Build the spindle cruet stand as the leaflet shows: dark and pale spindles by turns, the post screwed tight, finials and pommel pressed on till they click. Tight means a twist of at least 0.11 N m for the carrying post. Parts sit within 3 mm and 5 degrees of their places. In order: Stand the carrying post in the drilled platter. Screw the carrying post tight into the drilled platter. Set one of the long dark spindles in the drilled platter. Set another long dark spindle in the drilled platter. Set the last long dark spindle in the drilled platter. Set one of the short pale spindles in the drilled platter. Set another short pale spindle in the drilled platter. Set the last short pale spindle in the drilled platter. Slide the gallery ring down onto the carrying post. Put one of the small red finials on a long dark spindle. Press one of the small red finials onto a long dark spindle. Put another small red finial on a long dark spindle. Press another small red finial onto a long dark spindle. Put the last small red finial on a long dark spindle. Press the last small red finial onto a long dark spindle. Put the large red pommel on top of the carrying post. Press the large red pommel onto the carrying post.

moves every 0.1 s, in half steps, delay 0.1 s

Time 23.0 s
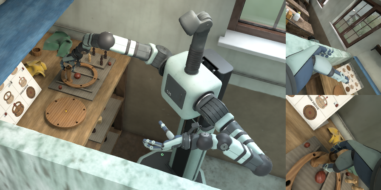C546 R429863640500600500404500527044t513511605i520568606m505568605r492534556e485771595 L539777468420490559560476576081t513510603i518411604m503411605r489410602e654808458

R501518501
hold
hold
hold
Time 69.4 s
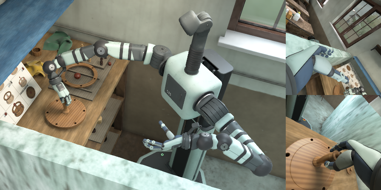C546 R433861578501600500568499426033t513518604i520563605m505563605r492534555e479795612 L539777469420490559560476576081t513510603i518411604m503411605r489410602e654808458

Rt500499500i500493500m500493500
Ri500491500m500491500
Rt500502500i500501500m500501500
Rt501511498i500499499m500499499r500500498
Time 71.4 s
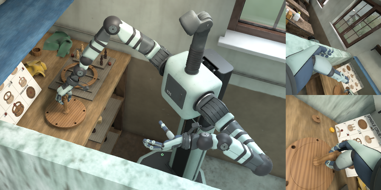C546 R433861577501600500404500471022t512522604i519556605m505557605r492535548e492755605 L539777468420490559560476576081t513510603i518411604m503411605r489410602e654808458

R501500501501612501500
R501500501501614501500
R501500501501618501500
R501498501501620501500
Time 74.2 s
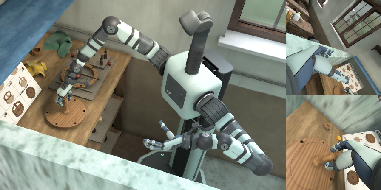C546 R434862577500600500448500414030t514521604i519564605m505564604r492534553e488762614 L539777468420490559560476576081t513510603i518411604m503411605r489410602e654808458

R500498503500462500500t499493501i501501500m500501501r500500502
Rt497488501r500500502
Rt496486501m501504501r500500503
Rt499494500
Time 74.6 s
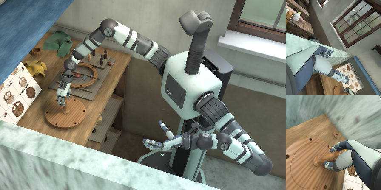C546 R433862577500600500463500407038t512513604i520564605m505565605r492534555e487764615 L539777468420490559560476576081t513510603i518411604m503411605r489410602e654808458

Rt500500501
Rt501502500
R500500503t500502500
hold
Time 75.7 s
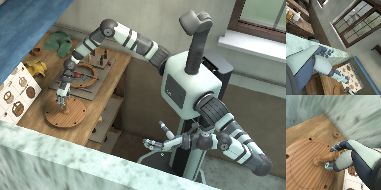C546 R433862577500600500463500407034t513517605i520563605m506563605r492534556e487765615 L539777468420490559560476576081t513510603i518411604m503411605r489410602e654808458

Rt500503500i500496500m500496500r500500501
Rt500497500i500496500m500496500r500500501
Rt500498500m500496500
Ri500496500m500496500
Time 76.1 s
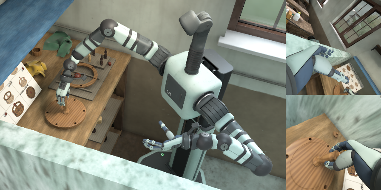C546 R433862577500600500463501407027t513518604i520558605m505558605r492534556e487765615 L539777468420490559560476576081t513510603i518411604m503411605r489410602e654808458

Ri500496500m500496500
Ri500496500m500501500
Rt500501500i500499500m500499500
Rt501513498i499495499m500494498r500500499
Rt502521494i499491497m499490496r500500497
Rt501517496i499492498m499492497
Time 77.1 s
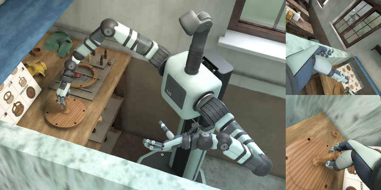C546 R433862577500600500450500413021t513520604i520554605m505555605r492534552e488762614 L539777468420490559560476576081t513510603i518411604m503411605r489410602e654808458

R503508500500568500500t503526491i498487496m499487495r500500498
R501510501500568500500t504529489i498486495m499485494r500500498e507484474
R501510501501568499500r500501498e506488467
R501510501501562499500
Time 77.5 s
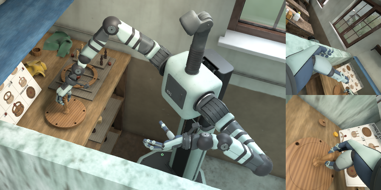C546 R433862577500600500415499448020t511521604i521553605m505554605r492534549e491757609 L539777468420489559560476576081t513510603i518411604m503411605r489410602e654808458

R501510501500556500500r500501499
R501508501500552500500
R501508501500552500500
R501508501500552500500t506529489r500501499
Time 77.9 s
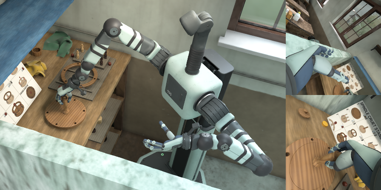C546 R433862577500600500401500485020t511521604i521552605m505555605r492535548e492756601 L539777468420489559560476576081t513510603i518411604m503411605r489410602e654808457

R501508501501552499500
R501508501501552499500
R501508501500548500500
R501508501500530500500t510529489m499484493
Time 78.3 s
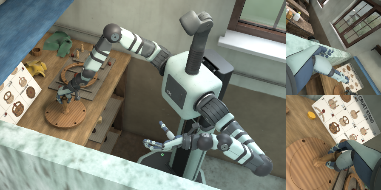C546 R433862577500600500402500522020t508521604i521552605m505555605r492536547e492758592 L539777468420489559560476576081t513510603i518411604m503411605r489410602e654808457

hold
Rt513529489
hold
R503508503499506499500
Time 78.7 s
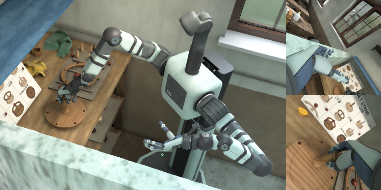C546 R433862577500600500405499530020t508521604i521552605m505555605r492536547e492758590 L539777468420489559560476576081t513510603i518411604m503411605r489410602e654808458

R501508501499522499500
R501508501500536500500t513529489
R501508501500526500500
hold
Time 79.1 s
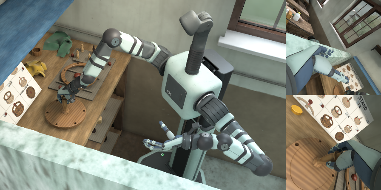C546 R432863577499600500411499545019t511521604i521551605m504555605r492536547e492760587 L539777468420489559560476576081t513510603i518411604m503411605r489410602e654808458

hold
R504506504499506499500
R504506504499522499500
R503506503501536499500
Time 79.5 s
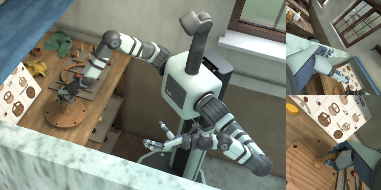C546 R432863577499600500413500549019t513521604i521551605m504555605r492536547e492761586 L539777468420490559560476576081t513510603i518411604m503411605r489410602e654808458

R504506504501528499500
Rt496525489i498490496m500483493
Rt492512495i498490496m500483493
Rt491510497
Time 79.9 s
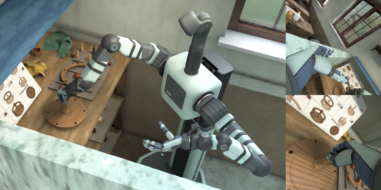C546 R432863577499600500421499561000t524538599i520546603m505552605r492536546e491763583 L539777468420490559560476576081t513510603i518411604m503411605r489410602e654808458

hold
Rt492513494i498490496m499482492
Rt494511495i498493497m500486494
Rt498504499i499498499m499495498
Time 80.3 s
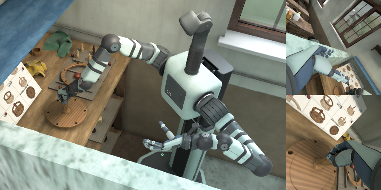C546 R432863577499600501421498561000t524537600i520544603m508551605r492536546e491763583 L539777468420489559560476576081t513510603i518411604m503411605r489410602e654808458

Rt500499500i500501500m497500500
Rm498501500
Rt499499500i500501499
Rt499499500m499500499
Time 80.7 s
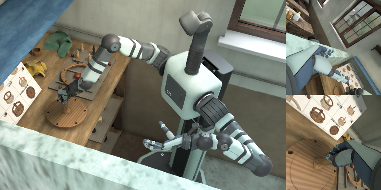C546 R432863577499600500421499561001t525536600i520546604m506554606r492536547e491763583 L539777468420489559560476576081t513510603i518411604m503411605r489410602e654808458

Rt498496501i500503500m499502499
Rt495489502i500510501m499506499r500499502
Rt491480504i501516502m499510500r500497504
Rt488474503i500517501m500511500r500498507
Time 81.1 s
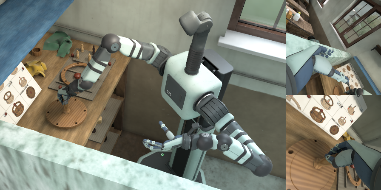C546 R432863577499600500421499561013t524530601i520553604m505558605r492536547e491763583 L539777468420489559560476576081t513510603i518411604m503411605r489410602e654808458

Rt486476501i500511501m501507500
Rt491488500r500499506
Rt498501500i500501500r500501508
Rt502506500r500501508
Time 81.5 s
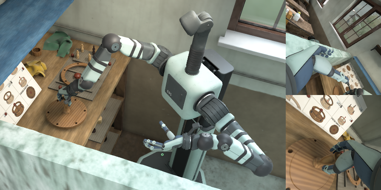C546 R433863577500600501421499561049t510505604i520567605m505567605r492533552e491763583 L540777468420489559560476576081t513510603i518411604m503411605r489410602e654808458

Rr500501507
Rt502503500r500501507
hold
R497510500499492499500t500500501i500501500m500501500
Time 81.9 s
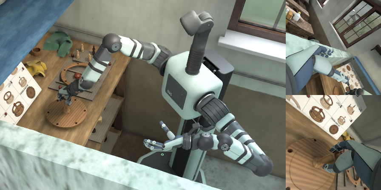C546 R433862577500600501421499562043t513511604i520566605m505567605r492533555e492763583 L540777468420489559560476576081t513510603i518411604m503411605r489410602e654808457

R499510501499450499500
R500510500498406496500t500502500i500499500m500498500r500501503
R500508500497388497500t500504500m500498500r500501499
R503502500497392500500t501513498i499494500m500494499
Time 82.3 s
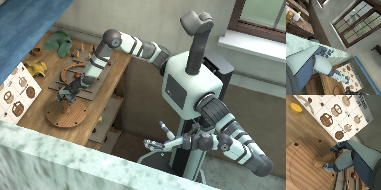C546 R433864577501600501402501521042t513512605i520567605m505566605r492534559e491757595 L539777468420490559560476576081t513510603i518411604m503411605r489410602e654808457

R504496501499428501500t502524495i499488499m500489498
Rt500498500i500500501m500500501
Rt498494501m500504501r500499499
R499498499500500500500t498489501m500506501
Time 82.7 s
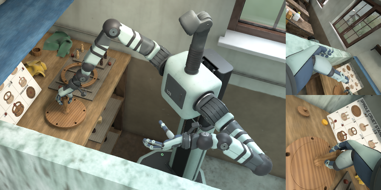C546 R433863577500600500402500479029t514520604i520561605m505561605r492534556e491756603 L539777469420490559560476576081t513510603i518411604m503411605r489410602e654808458

Rt499495500i500502500m500502500
Rt500502500i500498500m500498500
R499496501t500507499i500496499
R496496502t501514498i500493499m500495499r500501498
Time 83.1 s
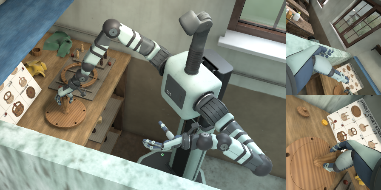C546 R433863577500600500402500479036t513514605i520563606m505564605r492533555e491756603 L539777468420490559560476576081t513510603i518411604m503411605r489410602e654808458

Rt501520495i499490497m500491497r500500497
R499498501t502527491i499487497m499488496
R497498500500500500500t502526491i499490497r500500498
R497498500500502500500t502526491i499488497m499489497r500500498
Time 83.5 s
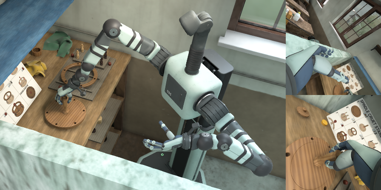C546 R433863577500600500402500479022t513523603i520556604m505557604r492534553e491756603 L539777468420489559560476576081t513510603i518411604m503411605r489410602e654808458

R499502501500520500500i498488497r500500498
R499508501501542501500t503526490i498488497r500500498
R499510504501556501500t504527489m500489496r500500498
R499510504500556500500r500501498
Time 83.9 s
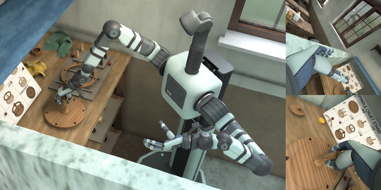C546 R433863577500600500400500498020t510523604i520555604m505557604r492534550e491757597 L540777468420489559560476576081t513510603i518411604m503411605r489410602e654808458

R500508506500538500500
R500508506t510527490r500501498
R500508506503506500500
Rt512527489m500488495r500501498
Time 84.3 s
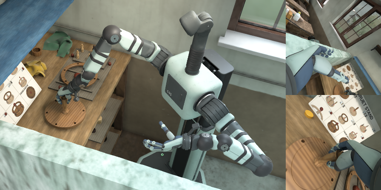C546 R432864577500600499402500519020t507523603i520554604m505557604r491536548e491758593 L539777468420489559560476576081t513510603i518411604m503411605r489410602e654808457

hold
hold
R500508506500518500500t513527489i497489496
R500508506500536500500
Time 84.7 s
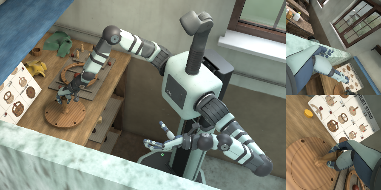C546 R432864577500600500402500521020t507523603i521554604m505558604r491537547e491759592 L539777468420489559560476576081t513510603i518411604m503411605r489410602e654808457

R499508504501530499500t514527489
hold
R502508504t517528488
hold
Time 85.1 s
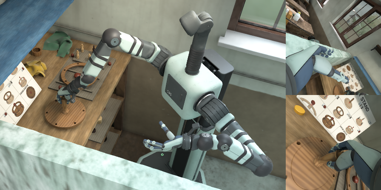C546 R432864577500600499407500536019t506523603i520554604m505557604r491537547e491760590 L539777468420489559560476576081t513510603i518411604m503411605r489410602e654808457

Rt513523492i498491497m499490497
Rt506509498i499496499m500496499
Rt500499500i500501500m501500500
Rm500501500
hold
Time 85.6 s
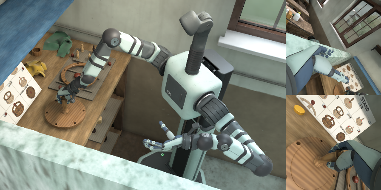C546 R432864577500600500407500536023t506521603i521556605m506558604r491537546e491760589 L539777468420489559560476576081t513510603i518411604m503411605r489410602e654808458

Rt501500500i499500500m500501500
R503500503500502500500t500498500i500502500m500503500
Rt502493500i500507500m500507500r500500502
Rt504491500i499510500m500508500r500498506
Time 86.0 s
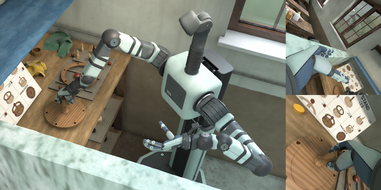C546 R432865577500600500407500537029t507519603i521559605m505562604r491537547e491760589 L539777468420490559560476576081t513510603i518411604m503411605r489410602e654808458

R500500503t505494501m500505501
Ri499503501r500498508
Rt502500501m500499501r500499504
Rt502500500i500499500m500499500r500500503
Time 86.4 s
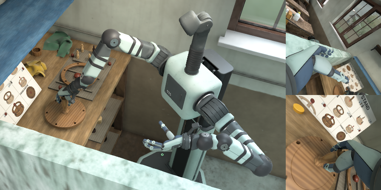C546 R432865577500600500407500537041t511512604i520566606m505567605r491534555e491760589 L539777468420490559560476576081t513510603i518411604m503411605r489410602e654808458

Rr500500501
Rt501500500
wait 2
R501478501r500500499
R501456501
R501436501
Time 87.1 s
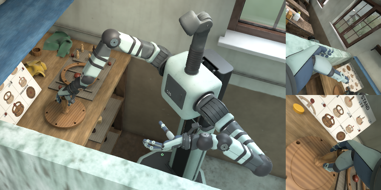C546 R432862577500600500407500537040t513513604i520565605m505566605r491534556e493757590 L539777468420490559560476576081t513510603i518411604m503411605r489410602e654808458

R503432508500502500500t500502500i500499500m500498500
R514456535499508501500t500505500i500495500m500495500
R527486563497514503500t500501500i500500501m500499500
R535502586496520502500t500508499i500496500m500497499
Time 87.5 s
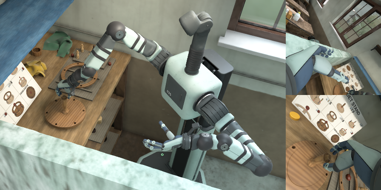C546 R434851581499600499409500541035t513515605i520563605m505563605r491534555e497750596 L539777468420489559560476576081t513510603i518411604m503411605r489410602e654808458

R538506597496524502500t500501500i500499500m500499500
R544506603496526504500t500503500i500497500m500498500e506490565
R546504601496526504500t501513497i499492498m500493498r500500498
R546506601494526503500t500502500i500498500m500499500r500500501
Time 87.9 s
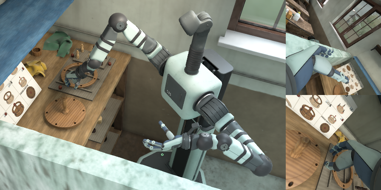C546 R442852602496600497417499556029t513519604i520561605m505561605r491534555e499747610 L539777468420490559560476576081t513510603i518411604m503411605r489410602e654808458

R544506603496526504500t500497501i500502501r500500501
R543506601496526504500i501504501
R543506601497528503500
R544508603499528504500t500498500
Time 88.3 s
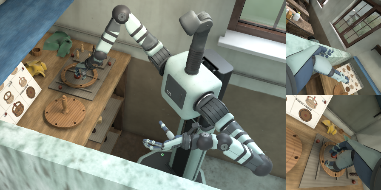C546 R451853623492600494430499571028t513519605i520560606m505560605r491534556e502746623 L539777468420490559560476576081t513510603i518411604m503411605r489410602e654808457

R546510601499528504500e514500538
R545512599500530506500e506496505
R546512601503530506500e493496478
R544510600503530506500e489502479
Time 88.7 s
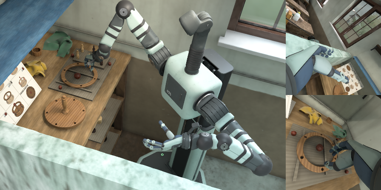C546 R461856645488599496447497585030t513518605i520561606m505560605r491534556e504745626 L539777469420490559560476576081t513510603i518411604m503411605r489410602e654808457

R544508597502530504500e490506491
R545506599500528506500e490510499
R544506594497524506500e493512510
R540510583496522504500e491516516
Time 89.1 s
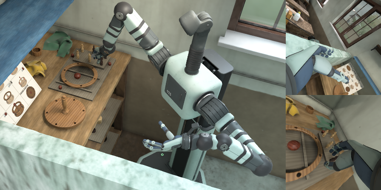C546 R470858666483599500466495594030t513518605i520561606m505560605r491534556e502747627 L539777468420490559560476576081t513510603i518411604m503411605r489410602e654808457

R533514568493516505500e494518524
R525516553492512503500e497516530
R519516536492508503500e495516523
R512510519496504502500
